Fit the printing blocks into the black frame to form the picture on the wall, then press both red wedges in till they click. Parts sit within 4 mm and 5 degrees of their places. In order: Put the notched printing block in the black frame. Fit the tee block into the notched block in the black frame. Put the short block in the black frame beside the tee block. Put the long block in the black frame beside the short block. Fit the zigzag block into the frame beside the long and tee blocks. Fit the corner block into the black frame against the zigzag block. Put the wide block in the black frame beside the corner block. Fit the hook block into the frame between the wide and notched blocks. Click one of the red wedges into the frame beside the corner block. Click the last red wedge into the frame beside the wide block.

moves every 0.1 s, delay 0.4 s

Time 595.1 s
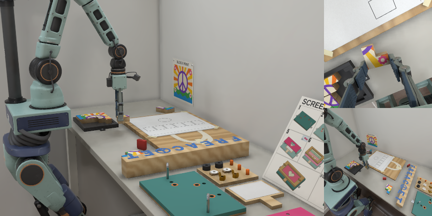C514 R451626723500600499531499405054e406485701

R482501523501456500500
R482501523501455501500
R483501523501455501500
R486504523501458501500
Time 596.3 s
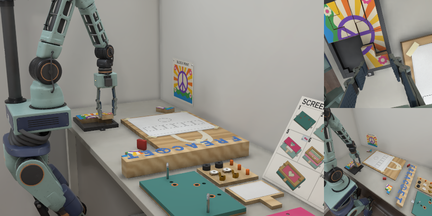C514 R434630749501600500590499543054e408487708

R500500499
R500501499499500500500
R500503499
R500505500
R500505500
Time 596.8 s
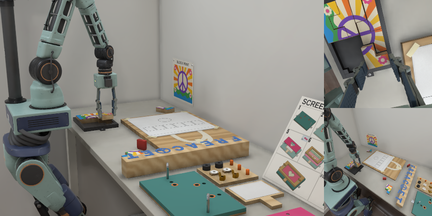C514 R434630749501600501590499543054e408487707

R499504501
R499504501
R500504500
R500505500
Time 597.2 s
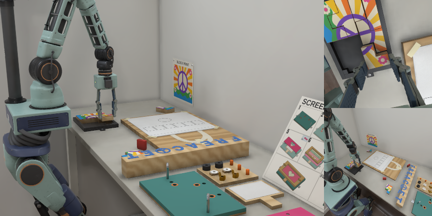C514 R434632749501600500590499543054e409488709

R500506500
R501506500
R502505499
R502504499
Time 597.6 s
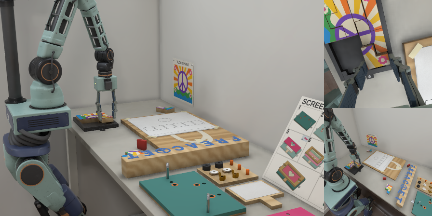C514 R434634749501600500590499543054e411489710

R501504499
R500503499
hold
hold
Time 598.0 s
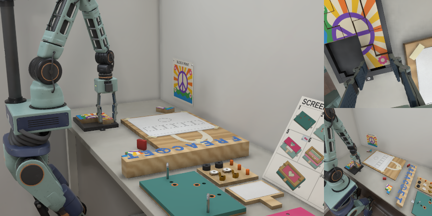C514 R434636749501600500590499543054e413490712

R500500499500500500510
R500500499500500500508
hold
hold
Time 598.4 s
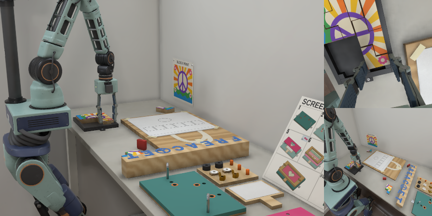C514 R434637749501600500590499543054e413490712

hold
R500495501
R501487500500500500507
R508479493500504500500
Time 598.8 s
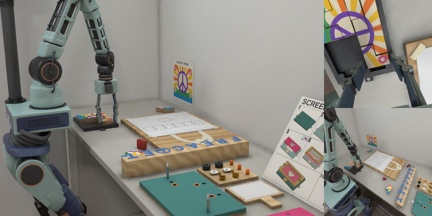C514 R434637749501600501590499543062e413490712

R518473483500509500500
R528478469500515500500
R536489457499519500500
R537498450499522500500
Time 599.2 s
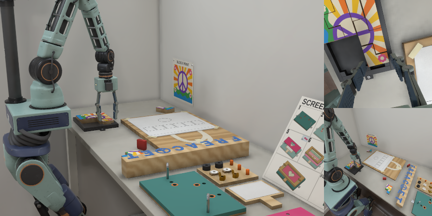C514 R436632748501600500591499541070e410488708

R534500445500523500500
R528500441500523500500
R523500439499523500500
R517500439499522500500
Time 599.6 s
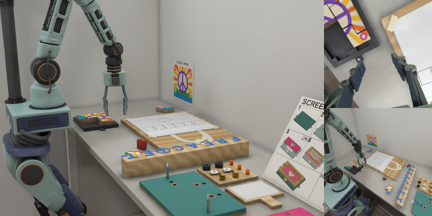C514 R450626731500600500599500515069e408485699

R512500438499522500500
R506500436499523499500
R501500436499522499500
R502500436498522500500e505502489
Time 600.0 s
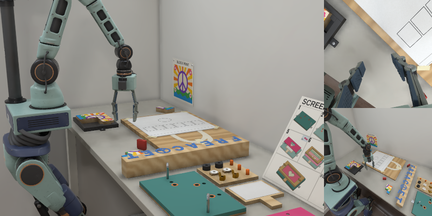C514 R461626705500600501598500480069e411485691

R507501438499522501500
R514501440499522500500
R518500439498523500500
R520503443499521500500
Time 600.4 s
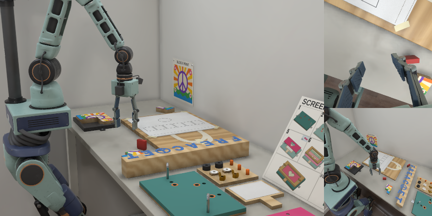C514 R463626676500600501585500448069e411486685

R519507448499519500500
R513510462499515500500
R507512480499510500500
R503509493499505499500
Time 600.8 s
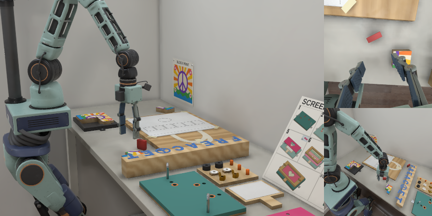C514 R471626650500600501563501423069e421490677

R501504498
hold
R500500501
hold
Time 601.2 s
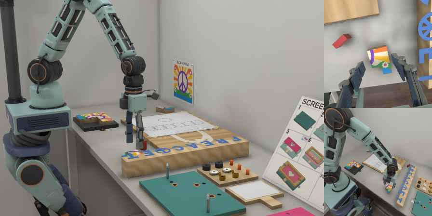C514 R475630639499600501550501414069e428494672

hold
R500506500
R500512500
R500515500
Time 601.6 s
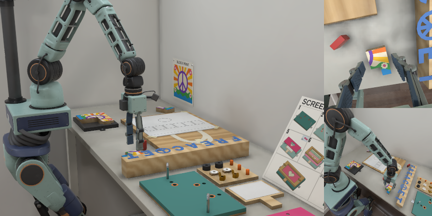C514 R475631639500600500550500413069e428495672

R500515501
R500511500
R500508500
R500504500500501500500
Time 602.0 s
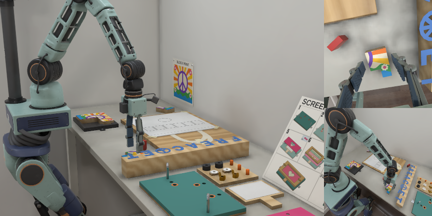C514 R475635639500600500550500413069e431497671

hold
hold
R500500500500500500477
hold
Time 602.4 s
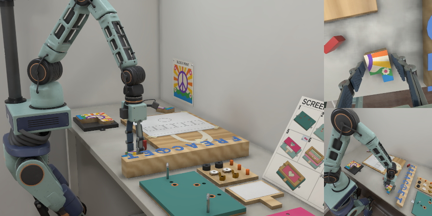C514 R475639639500600500550500413069e433498670

hold
hold
hold
hold
hold
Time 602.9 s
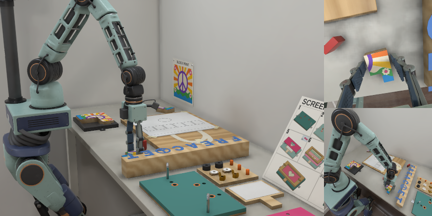C514 R475639639500600500549500413056e433498670

hold
R500493500
R499483501
R496470507
R492463517
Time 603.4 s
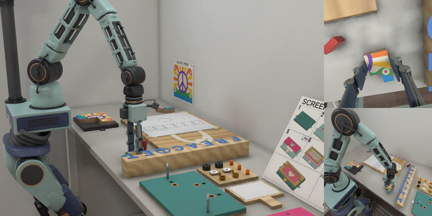C514 R475639639500600500549500413054e433498670

R484471534
R476485548500501501500
R473494555
R472498556
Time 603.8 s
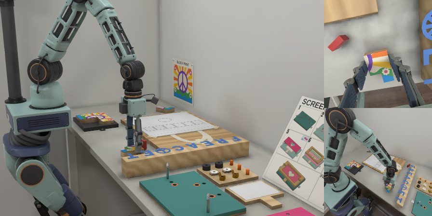C514 R474629641501600500549500413054e424492675

R472500556501501500500
R474500556
R482500559
R491500560500501501500
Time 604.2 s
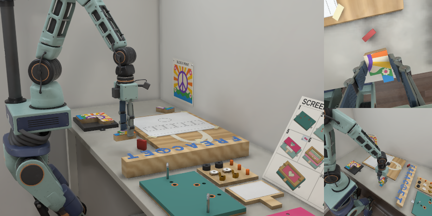C514 R465623659500600499548499412054e413486682

R493500562
R491500561501501500500
R486500560502501500500
R481500559
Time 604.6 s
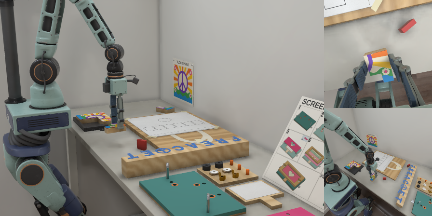C514 R453623687501600499547499412054e401483690

R475500557501501500500
R469500554
R464500550
R461501546502501501500
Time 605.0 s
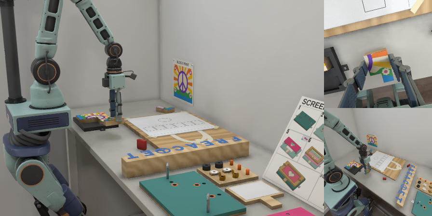C514 R447623714500600499545499411054e399483695

R460507540
R464512531501501501500
R477515519
R490515508
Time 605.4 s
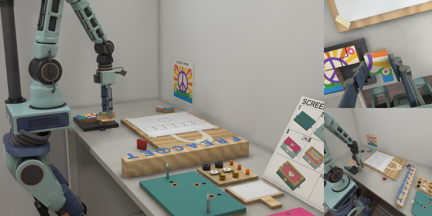C514 R435623734501600499545498411054e396483699

R498510503
hold
hold
R500500500
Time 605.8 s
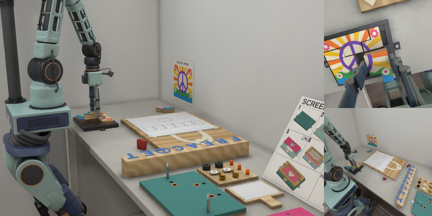C514 R420628747501600499543499410054e397484706

hold
R500501500
R501502500
R501504500
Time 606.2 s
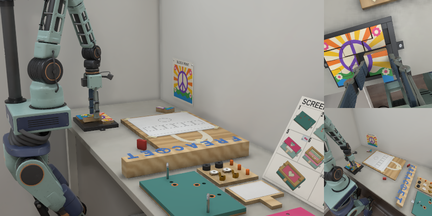C514 R419630747500600500543500410054e399485708

R500505500
R500505500
R501504501
R501504501
R501504500
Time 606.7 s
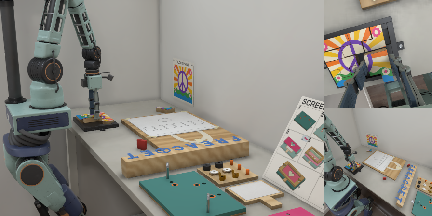C514 R420632747500600500543500410054e399485709

R501505500
R500505500
R500505499
R501505499
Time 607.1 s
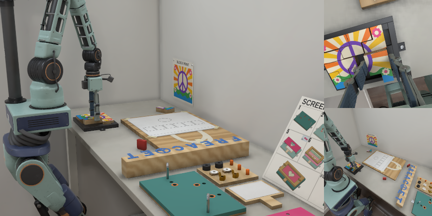C514 R420634748500600500543500410054e401486712

R501505499
R500504500
R500502500500500500500
R500501500
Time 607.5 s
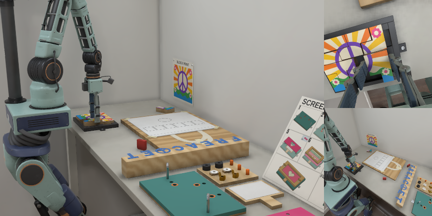C514 R420636747500600500543500410054e403487714

hold
hold
R500500500500500500510
R500500500500500500508
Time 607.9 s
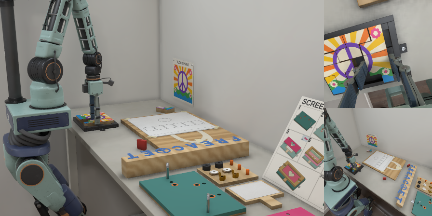C514 R420638747500600500543500410054e404488715

hold
hold
R500497500
R500491500
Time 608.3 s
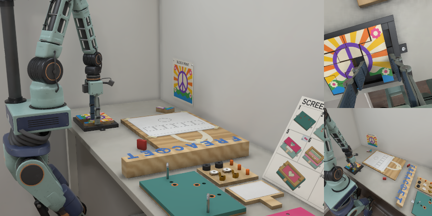C514 R420638747500600500543500410065e404488715

R504482503500500500535
R515474512500498500500
R528474522500496500500
R539485531500494500500
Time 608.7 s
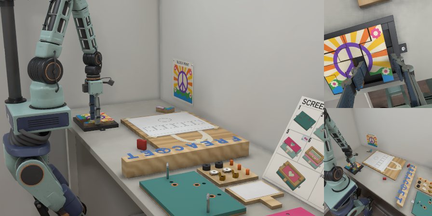C514 R420637747500600500543500410063e404488714

R546495537500493500500
R549500540500493500500
R549501540500493500500
R548501539500493500500
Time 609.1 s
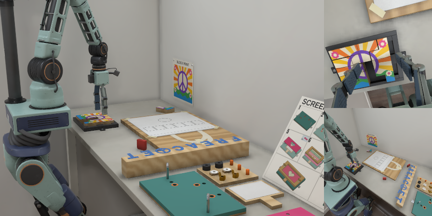C514 R429626754500600501547500412096e401485709

R549500539500493499500
R549500539501493499500
R550500540501492499500
R549501540501492499500
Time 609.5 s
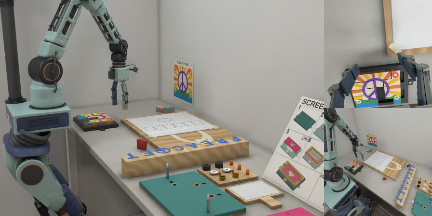C514 R450626772499600500556500417098e414493719

R549501541501493499500
R549501540501493499500
R546502538501493499500
R541506534501494499500
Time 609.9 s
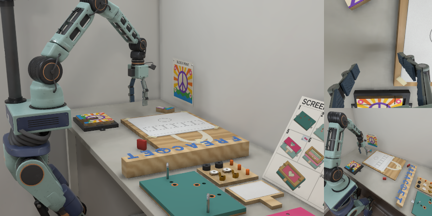C514 R471626789499600499566500424098e427505729

R534510528501495499500
R522513518501496498500
R510512509
R503506504
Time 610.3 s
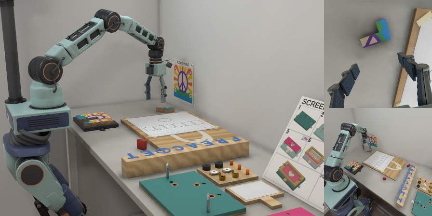C514 R493627808499600499574500433098e441532743

hold
hold
hold
hold
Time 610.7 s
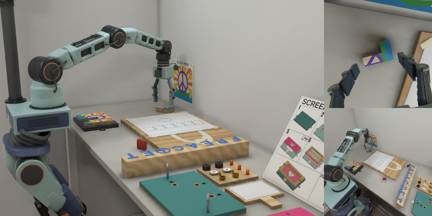C514 R499632813500600499576500435098e444544747

R501505501
R502510501
R501513501
R500512500
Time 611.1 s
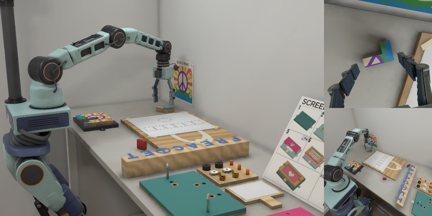C514 R499632813500600500576500435098e444544747

R500509500
R500507500
R500504500
hold
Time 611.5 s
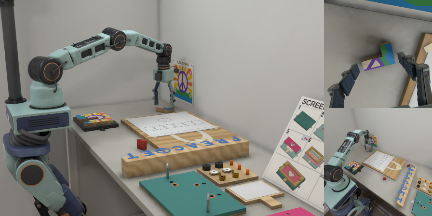C514 R500636813500600500576500435098e444546748

hold
R500500500500500501477
hold
R500500500500500500500
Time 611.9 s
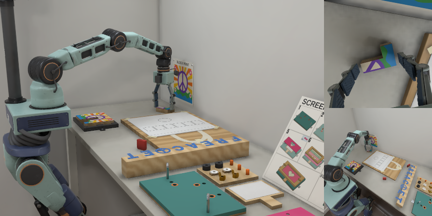C514 R500639813500600500576500435098e444547748

hold
hold
hold
hold
hold
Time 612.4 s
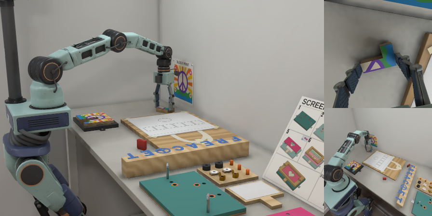C514 R500639813500600500576500435083e445548748

R501492500
R499483499500501500500
R489474493500507500500
R477471485500514500500
R465478477500522500500
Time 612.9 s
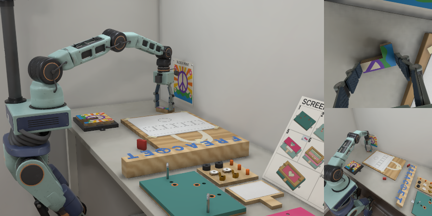C514 R500637813500600500576500435082e445547748

R456491471499528501500
R449498467499531501500
R445500464499534501500
R445500463499535501500
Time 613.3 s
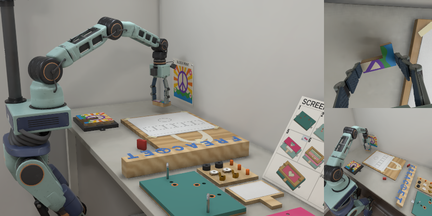C514 R491627807501600501561500421082e439527742

R444500463499535501500
R445500464499535501500
R444500463499535501500
R444500463499535501500
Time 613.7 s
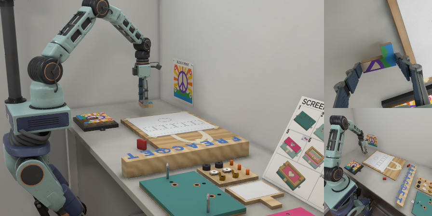C514 R471626794501600501522501402082e428511736

R444500463499535501500
R445500464499535501500
R445501464499536501500
R450502467499532501500
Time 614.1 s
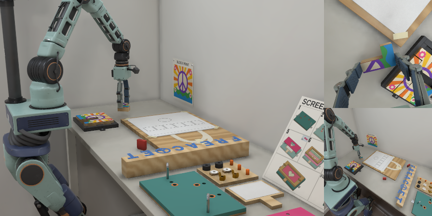C514 R444626776501600502462502408082e407493726

R457504471499528501500
R470507480499521501500
R485510490499512501500
R494509496499505501500
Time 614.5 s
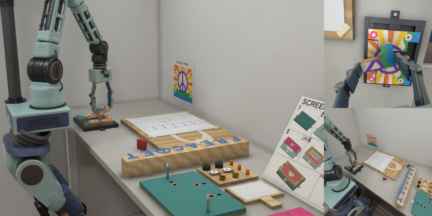C514 R421627760501600502421502438082e393486715

hold
R500500500500500500500
R500500500
hold
